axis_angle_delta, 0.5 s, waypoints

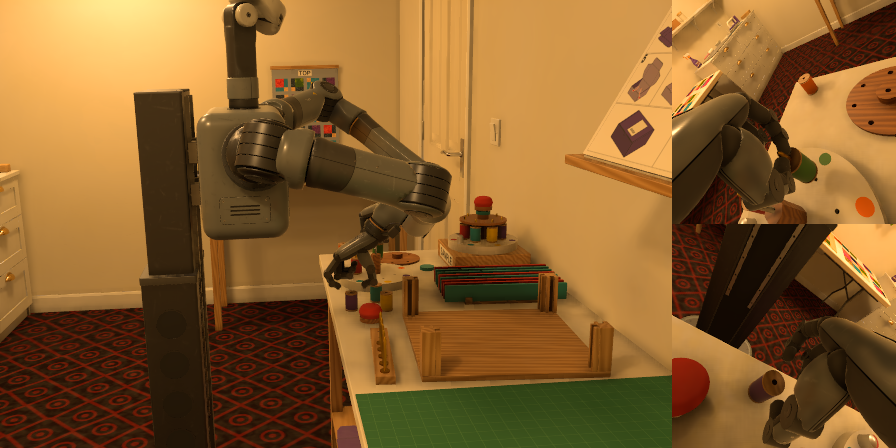R 278 98 52, 0 0 -100, -98 18 0, 30, tips 17 15 108, 27 78 109, 6 44 75, -13 40 66. L 381 355 93, -7 8 -99, 64 -76 -11, 0, tips 17 -36 107, 24 -53 109, 6 -45 63, -14 -43 56. Base. Camera 72 -1464 560, 11 97 -22, 99 -12 -2

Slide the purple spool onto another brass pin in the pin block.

right position: -0.1 -0.2 -1.0; gripper: 2.9; thumb: 0.0 -0.1 0.0; index: 0.0 0.0 0.0; middle: 0.0 0.0 0.0; ring: 0.0 0.0 0.0
left position: 0.0 -0.1 -0.1; rotation: -0.63 -0.78 0.03 0.7; thumb: 0.2 -0.5 -0.2; index: -0.1 0.5 -0.3; middle: 0.0 0.0 0.0; ring: 0.0 0.0 0.0
base: 0.0 0.0 0.0
